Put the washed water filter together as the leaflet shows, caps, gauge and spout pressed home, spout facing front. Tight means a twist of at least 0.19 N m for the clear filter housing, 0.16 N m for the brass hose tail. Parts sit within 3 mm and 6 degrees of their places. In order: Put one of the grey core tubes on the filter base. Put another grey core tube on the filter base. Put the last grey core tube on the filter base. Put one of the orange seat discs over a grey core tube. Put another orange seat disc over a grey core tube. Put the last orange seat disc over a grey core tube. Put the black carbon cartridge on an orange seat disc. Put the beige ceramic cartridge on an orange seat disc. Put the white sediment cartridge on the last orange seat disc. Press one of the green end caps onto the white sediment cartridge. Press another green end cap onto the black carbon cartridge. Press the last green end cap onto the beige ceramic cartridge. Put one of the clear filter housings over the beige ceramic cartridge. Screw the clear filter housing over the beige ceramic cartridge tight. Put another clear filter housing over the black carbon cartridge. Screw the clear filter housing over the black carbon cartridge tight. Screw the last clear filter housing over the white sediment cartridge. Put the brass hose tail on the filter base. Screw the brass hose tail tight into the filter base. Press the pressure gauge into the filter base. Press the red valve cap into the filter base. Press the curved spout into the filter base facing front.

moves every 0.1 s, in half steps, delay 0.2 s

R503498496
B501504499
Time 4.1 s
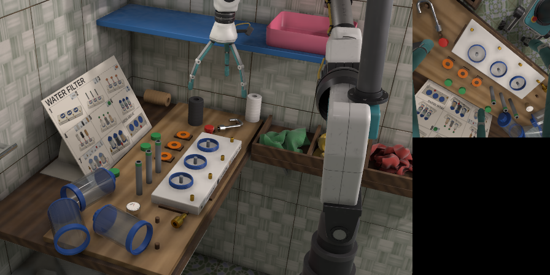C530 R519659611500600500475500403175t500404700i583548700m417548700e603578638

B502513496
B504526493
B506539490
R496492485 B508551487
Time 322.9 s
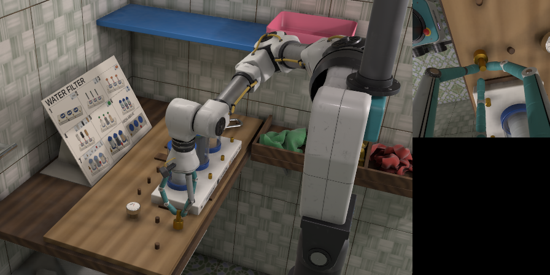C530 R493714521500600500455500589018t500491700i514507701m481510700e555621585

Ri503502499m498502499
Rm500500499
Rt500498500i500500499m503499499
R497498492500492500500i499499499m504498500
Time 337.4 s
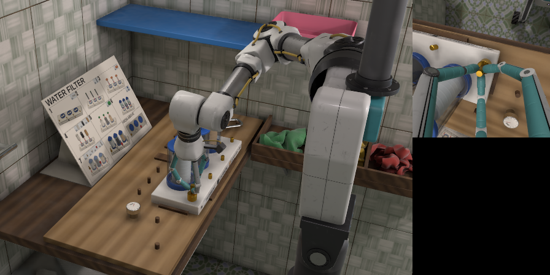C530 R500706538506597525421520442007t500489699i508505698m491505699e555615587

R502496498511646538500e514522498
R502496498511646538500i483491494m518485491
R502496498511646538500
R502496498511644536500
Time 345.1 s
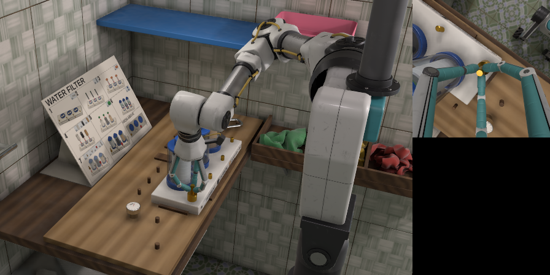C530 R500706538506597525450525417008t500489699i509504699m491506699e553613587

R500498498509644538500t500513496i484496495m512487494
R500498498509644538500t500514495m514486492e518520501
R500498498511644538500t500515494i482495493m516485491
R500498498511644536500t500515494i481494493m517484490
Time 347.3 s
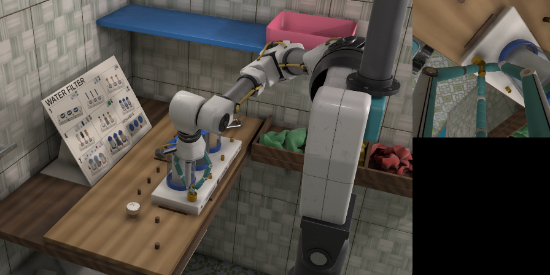C530 R500706538506597525513474596011t500489698i511506700m489507700e559627584

R501498496491372466500t500497500
R501496496491360464500i503501500m498501500e493468509
R501498496491358464500t500498501
R500496498491356464500i501501500
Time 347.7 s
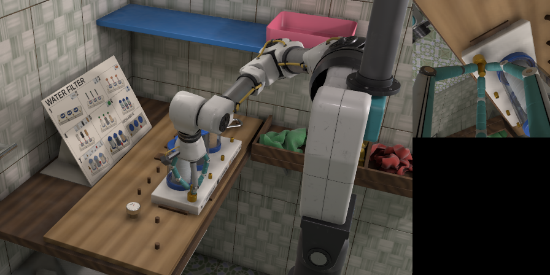C530 R500706538507597525459480589018t500485698i514508700m486508700e558624585

R500498498491356462500t500498501
R500498498489356462500e495470505
R501498496491356462500
R501496496491356462500
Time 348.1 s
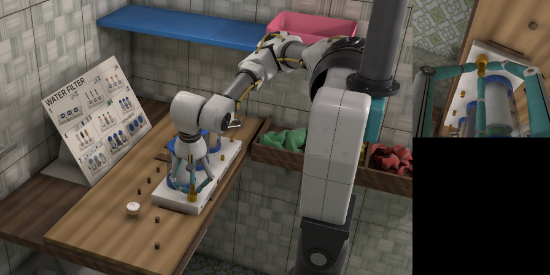C530 R500706538506597525404498528021t500483700i515509700m485509700e556620586

R503498496491356462500e493472505
R502498498491356462500
R500498498491356462500
R500496498491356462500
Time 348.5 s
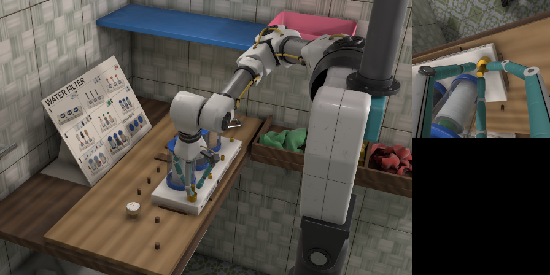C530 R500706538506597525417519447021t500483700i515509700m485509700e554615587

R501496496491356462500e493472503
R501498496489356462500
R502498498491356462500
R500498498491356462500e490470501
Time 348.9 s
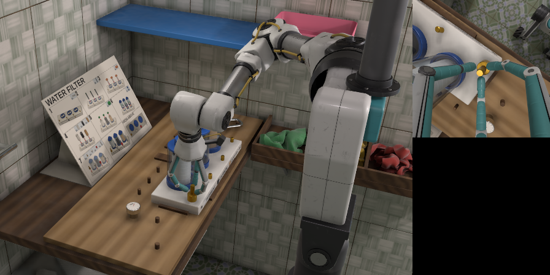C530 R500706538506597525490525404021t500483700i515509700m485509700e552611587

R500498498491356462500
R501498496491356462500
R501498496489356462500
R502496498489356462500e496470501
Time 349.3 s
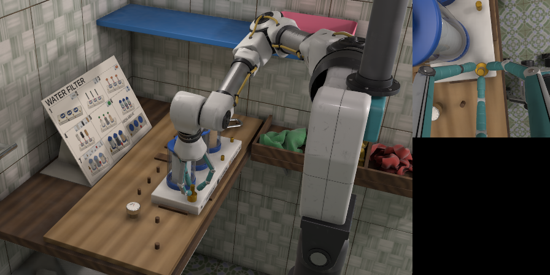C530 R500706538507597525570513430021t500483700i515509700m485509700e550606587

R502496498489356464500
R502496498491356464500
R501498496491356464500e492472499
R501498496493364465500
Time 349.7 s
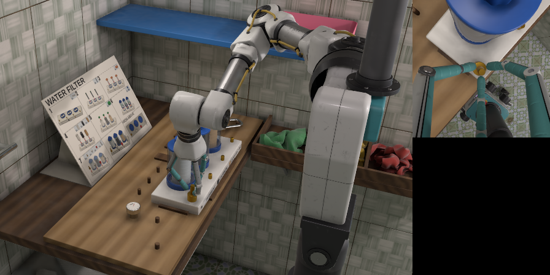C530 R500706538507597525599492506021t500483700i515509700m485509700e548601586

R501498496494404475500
hold
R502498498499482496500
hold
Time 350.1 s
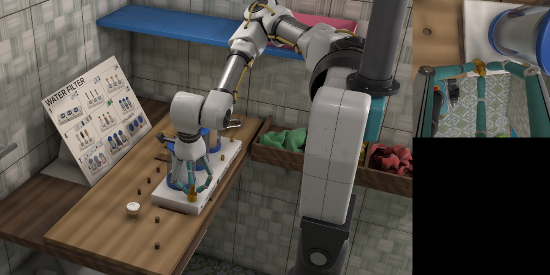C530 R500706538507597525569477569021t500483700i515509700m485509700e546598586

hold
hold
Rt500505500i495497500m505497500
hold
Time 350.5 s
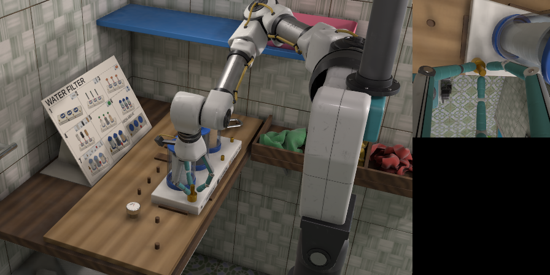C530 R500706538506597525566477572021t500483700i515509700m485509700e546598586

Rt500505500i495497500m505497500
Rt500505500i495497500m505497500
Rt500505500i499499500m506497500
Rt500504498i494497497m506497497
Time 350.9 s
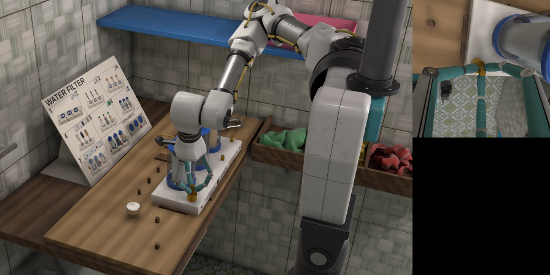C530 R500706538506597525566477572010t500489700i511506701m491505701e546598586

Rt500509496i486492494m512493494
Rt500510495i484491493m514492493
R500496498501526506500
R500496498506570517500
R500496498508612529500e514518504
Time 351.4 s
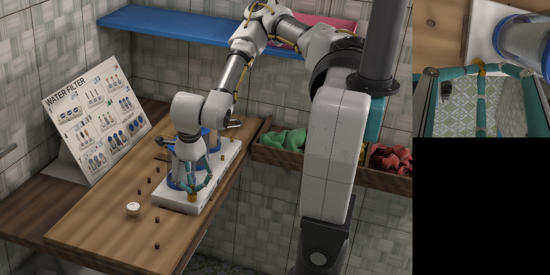C530 R500706538506597525568477570008t500490699i510505700m492505700e546598586

R500496498509636536500i485493494m513491494
R500496498511642538500t500510497i483494494
R502496498511644538500
R502496498511644536500i482495493m512489494
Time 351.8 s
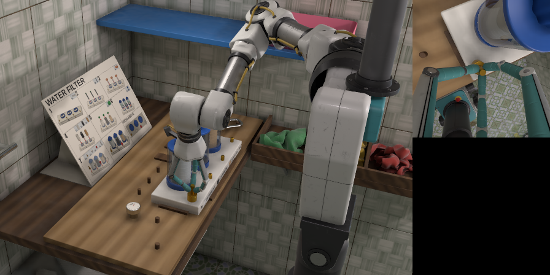C530 R500706538506597525599492507008t500490699i511504700m493506699e548602586

R500496498511644538500t500512496i481495493m513488494e520524505
R500498498511644538500
R500498498511644538500t500513495i480494492m514487493
R502498498509644538500t500512496i482495493m511488494
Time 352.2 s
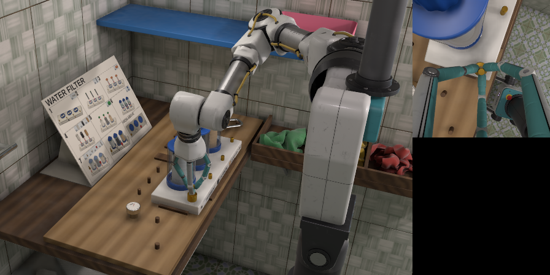C530 R500706538506597525571513431008t500489699i510504700m493506699e550607587

R502496498509644538500t500511496i484497494m510488495e520522503
R502496498511644538500m509488495
R502496498511644536500
R501498496511644536500
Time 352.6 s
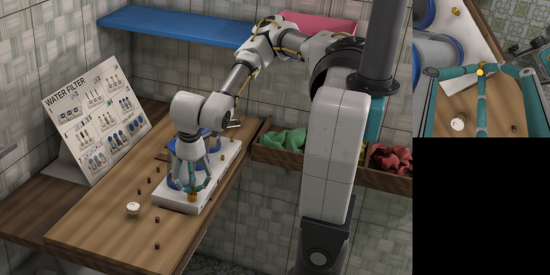C530 R500706538506597524492525404008t500489699i509504699m492506699e553611587

R500498498511644538500e514522500
R500498498511644538500i487496496m513488494
R500496498511644538500m515489493
R500496498511644538500t500513495i485495495m517487492
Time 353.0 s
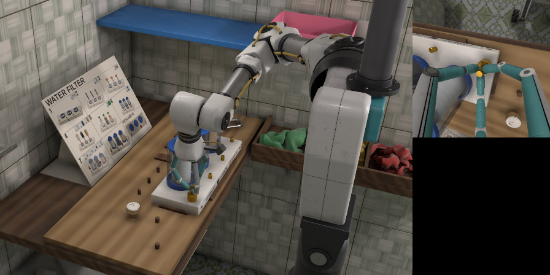C530 R500706538506597525418519445008t500489699i508505698m490505700e554615586

R500498498511644538500t500515494i483493494m519486490e514520500
R502498498511644538500
R502496498511644538500m520485490
R502496498511644538500m519485490
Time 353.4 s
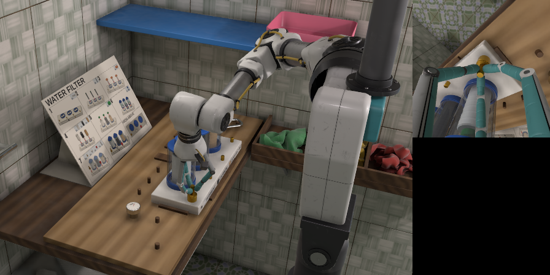C530 R500706538506597525404499526007t500490699i508505698m490505700e556620586

R502496498511644538500i482492493e515524496
R500498498511644538500
R502498498511644538500
R502498498508620531500
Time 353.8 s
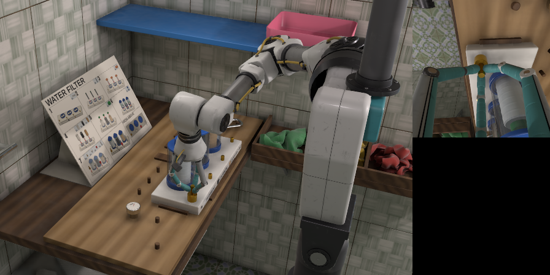C530 R500706538506597525458480588007t500491698i509505699m491505700e558624585

R502496498505574519500
Rt500512496i480492492m520484489
R502498498502510502500
hold
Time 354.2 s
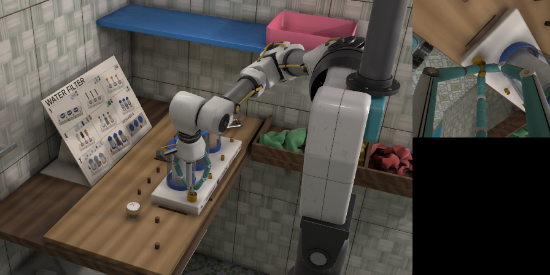C530 R500706538506597525511475596007t500491698i509505699m491505700e559628584

hold
Rt500509497i485494494m515488492
Rt500503499i495498498m505496498
Rt500499500i501500500m499500500
R503496496500492498500t500499500i501501500m499501500
R501498496497458490500t500499500i501501500m498501500e497484506
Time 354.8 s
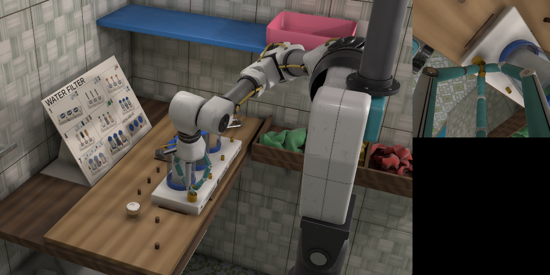C530 R500706538506597525513475596009t500489698i510505700m490506700e560628584

R501498496495418479500t500498500i501501500m498501500
R500498498494390471500t500496500i503502500m497502500
R500496498492378469500t500497500
R500496498492376469500i503502500m497502500e495470507
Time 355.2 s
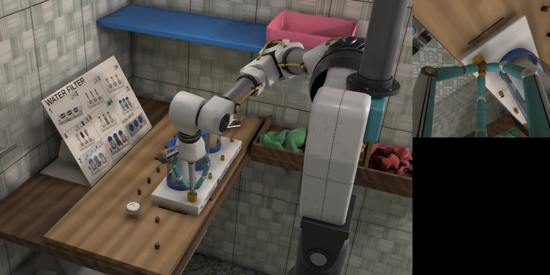C530 R500706538506597525474477594015t500486698i512507700m488507700e558626585

R501498496490376468500t500499501
R503498496492376469500t500498501
R503498496493374467500
R502498498493374467500m500500499
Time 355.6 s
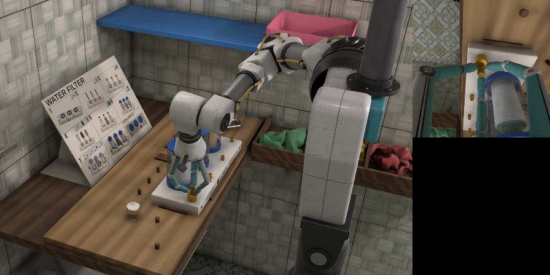C530 R500706538506597525415492553021t500484699i515509700m485509700e557621586

R500498498491374466500e495472505
R500498498491376466500
R500496498492382471500
R501498496495416479500
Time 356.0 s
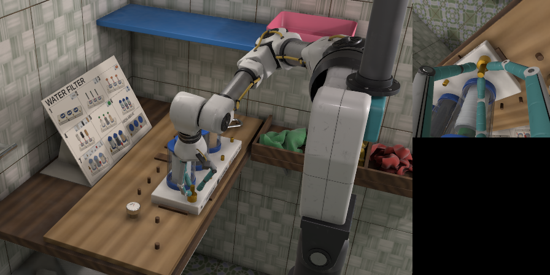C530 R500706538506597525402511482022t500483699i515509700m485509699e555617586

R501498496497454490500
hold
R500496498
hold
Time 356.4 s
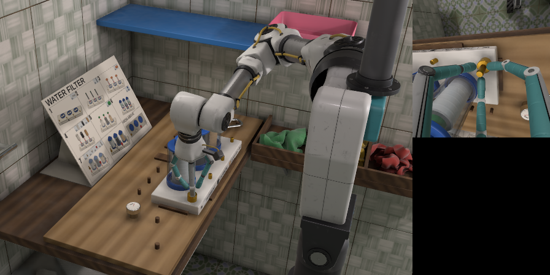C530 R500706538506597525417519447022t500483699i515509700m485509699e555616586

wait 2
Rt500502500i497498500m502499500
Rt500504500i495497500m504498500
Rt500504500
Rt500504500i495497500m504498500
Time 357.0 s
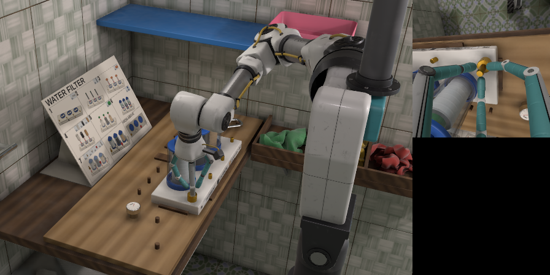C530 R500706538506597525417519447017t500485699i513507700m487508699e555616586

Rt500504500i495497500m504498500
Rt500499500i499499499m504498500
Rt500502499i496497498m503498499
Rt500509497i489493495m509494496
Rt500512496i485491494m512492494
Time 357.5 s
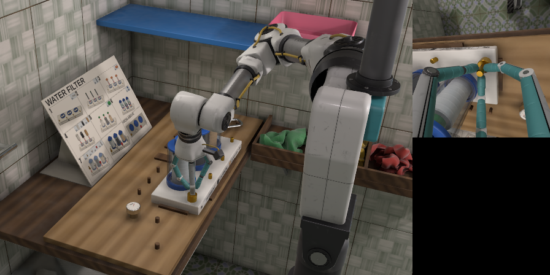C530 R500706538506597525417519447010t500487699i510505700m490506700e555616586

Ri485492494
R500498498500508500500m512493495
R500498498503542510500
R500498498507584521500e508510501
R502498498508614529500
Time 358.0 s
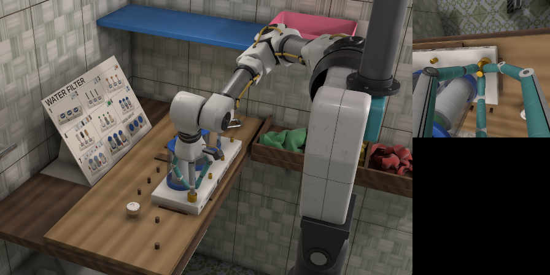C530 R500706538506597525414518452008t500489699i509505699m491506699e555616586

R503498496510626532500
R503498496509630534500i485494494m511491495
R501498496509632534500e512520498
R500496498509632534500t500509497i484495494m511489494
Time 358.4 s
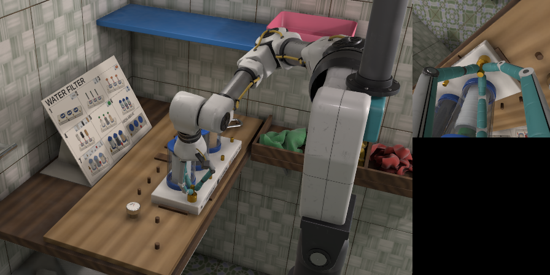C530 R500706538507597525402502520008t500490699i510504699m492507699e556620586

R500496498509630534500
R502496498509630534500
R502496498511630536500i483496494m511488494e515522496
R502496498511632534500
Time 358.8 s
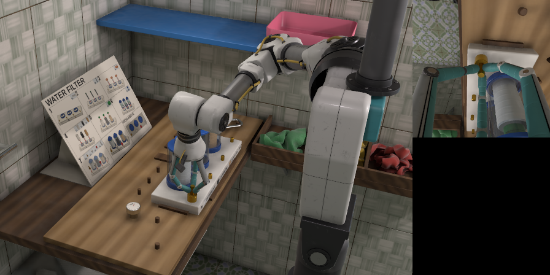C530 R500706538507597525445483582008t500490698i510504699m492508699e558624585

R501496496510624532500i482498494m509486494
R500496498507590523500i481500494m508485494
Ri480502494m508482494
Rt500511496i479503493m509480492
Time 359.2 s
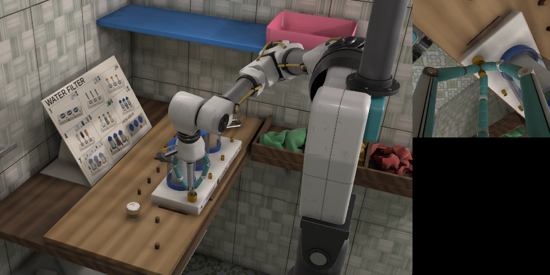C530 R500707538507597525514475596008t500490698i509500699m493510699e559628584

Rt500512495i477503492m511478491
Rt500513496i476503492m512477491
Ri476504492m511476491
Rt500506498i489500496m507490496
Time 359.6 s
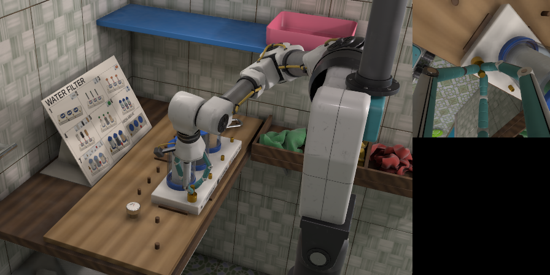C530 R500707538507597525522474594007t500490698i509500699m493509699e559628584

R505496497500502500500t500500499i501500500m500501500
Rt500499500i501501500m499500500
R503496496500500500500t500499500i501502500m498500500
R502500498496484497500t500498500i500502500m497500500
R502506500489458494500t500497500i501502500m497501500e524478514
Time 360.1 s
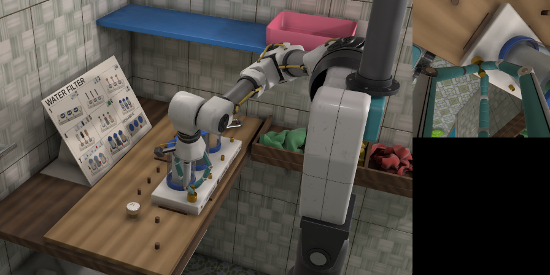C530 R500706538507597525523474594011t500488698i512500699m493511699e560628584

R504512503481434491500t500491500i508509499m492502500
R504516503477416491500t500489501i512512499m489503500
R504518503475408490500i509509500m490502500
R501518504475404494500i503504501
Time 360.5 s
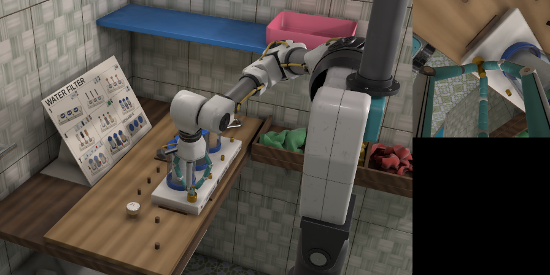C530 R500708538505598519498481598023t500482698i516506699m487512699e564625586

R501516504474408496500m498499500
R501516504478414501500t500499500m499499500
R502512502484432502500
R502506498490460503500
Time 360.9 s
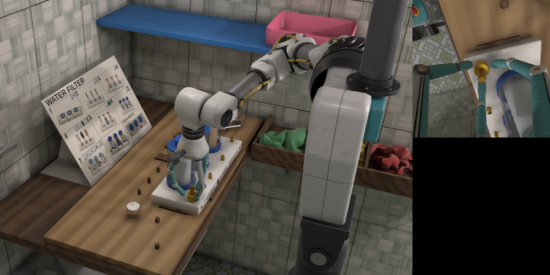C530 R500712538502600506446496584037t500476699i522513700m479513699e571621589

hold
hold
R500498498
hold
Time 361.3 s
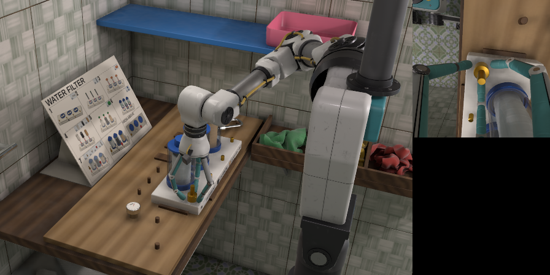C530 R500713538500600500428500569037t500475699i522513700m479513699e574620589

Rt500502500i497498500m502499500
Rt500504500i495497500m504498500
Rt500504500
Rt500504500i495497500m504498500
Rt500504500i495497500m504498500
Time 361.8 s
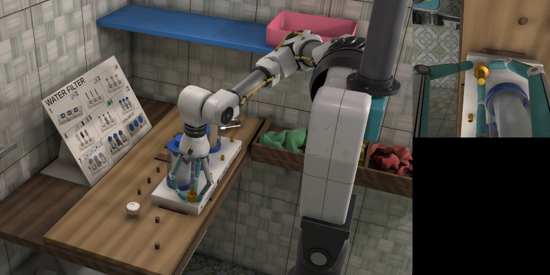C530 R500713538500600500428500569029t500479699i518510700m482511699e574620589

Rt500504500i499500499m504498500
Rt500501500i498499499m501499500
Rt500511497i484491494m514492495
Rt500519493i473484489m525485489
Rt500520492i472484488m526485488
hold
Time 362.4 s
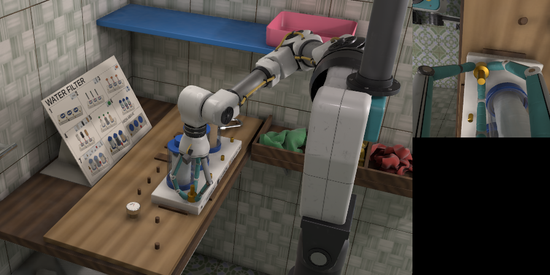C530 R500713538500600500428500569021t500483699i515508699m485509699e574620589

R501498496500512500500e500492502
R501498496500524500500
R501496496500532500500m524484489
R500496498500536500500t500521492i468484486m527481487
R500496498500538500500t500524490i464483483m530479484
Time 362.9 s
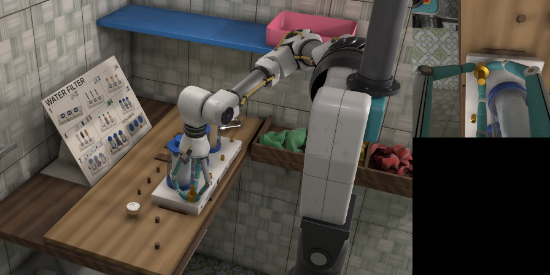C530 R500713538500600500435500576021t500483698i516507699m486510699e573620589

R501496496500536500500t500527489i460481480m533476482
R501496496500530500500i460482480
R501496496500522500500i459483480m531475482
R500496498500516498500i459484481m531473482
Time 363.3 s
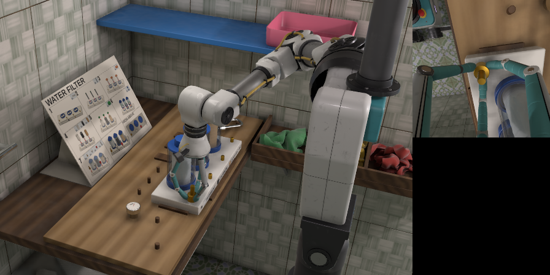C530 R500713538500600500452500588021t500484698i516506699m487512699e574621589

R500496498500512498500i459486481m531472482
R502496498500512500500
R502496498500514500500i459488481m530471482
R502496498500522500500
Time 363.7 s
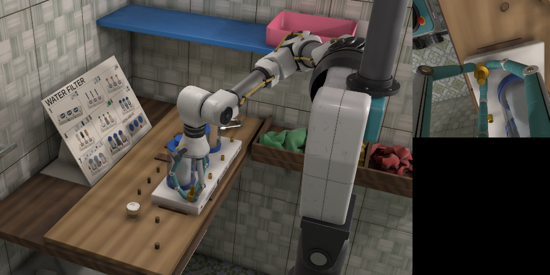C530 R500713538500600500460500591020t500484698i516505699m488512699e573621589

R502496498502528500500i458489481m529469482
R502496498502526500500
R502496498500522500500i457491481m528468482
R502496498500516500500m528467482
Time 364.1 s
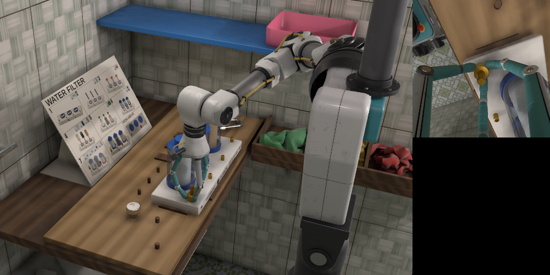C530 R500713538500600500472500596020t500484698i516504699m488512698e574621589

R502498498500500500500i456492480m527466481
hold
Ri456493481m527465481
hold
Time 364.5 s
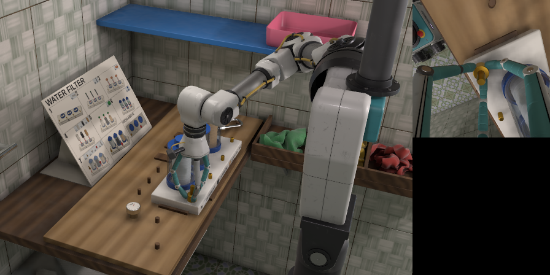C530 R500713538500600500475500597020t500484698i515505699m487512698e574622589

Rt501527490i456494481m527465481
Rt501524491i461489483m529471483
Rt500511496i482496494m513487494
Rt500499500i500500501m500500501
Rt500499500i500501500m499500500
Rt500499500i500501500m498500500
R501498496500500500500t500499499i500502499m498500499
R500498498500498500500t500497500i502503500m496501500
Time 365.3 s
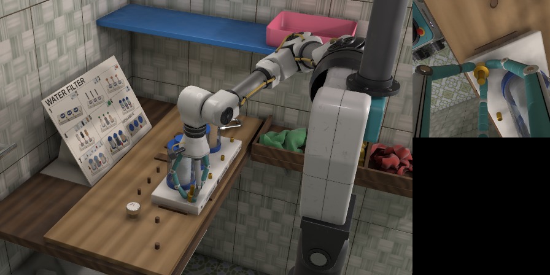C530 R500713538500600500474500597026t500481698i518505700m486513699e574622589

R500478498t500489501i509509500m490503501
R500452498t500487502i512511500m488503501
R497422493500492500500t500491501i508507500
R493406491500484500500m495501500
R475412478500470500500i499500500
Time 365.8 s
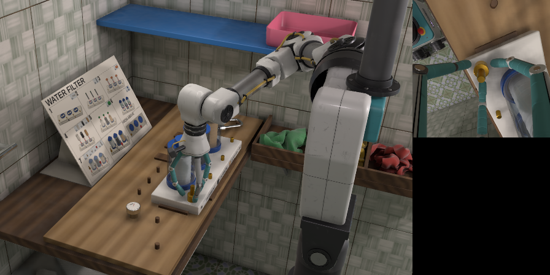C530 R500709539500600500473500596049t500469699i528515700m475516700e574619589

R451428465502456500500
R420456450502444500500e407500486
R395484444502436498500e382510475
R382514448500430498500e378518464
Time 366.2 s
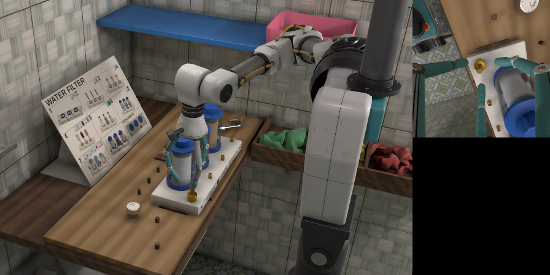C530 R495695535499600500456499590052t500468699i529516700m472517700e565617589

R378538462500428498500e391524460
R385558483500428500500e413524461
R398572503500432502500
R418568508500444502500
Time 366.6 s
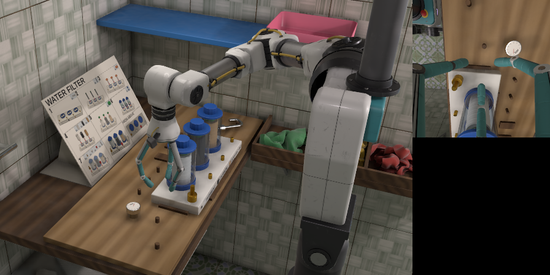C530 R475698527501600500424500565052t500468699i528516700m472517700e545620582

R439558503500460502500
R462534497502476502500
R483516493
R497504495
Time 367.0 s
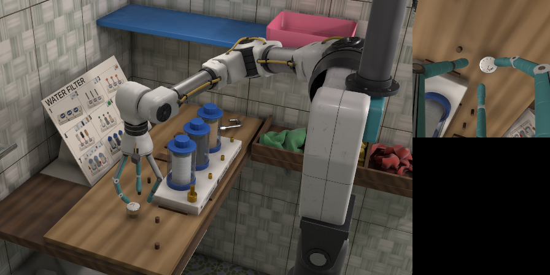C530 R461709528501600500408501538052t500468699i528516700m472517700e537624577

R500500498500500502500
hold
hold
R500510498500502500500
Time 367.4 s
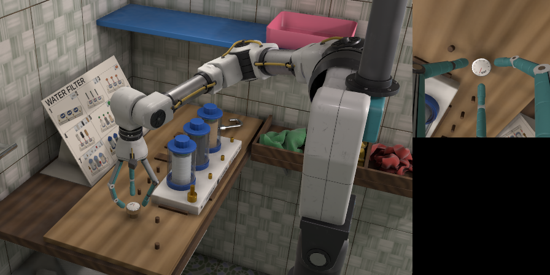C530 R460711528500600500406500535052t500468699i528516700m472517700e536625576

R502524498
R502534498
R502532498
R501520496
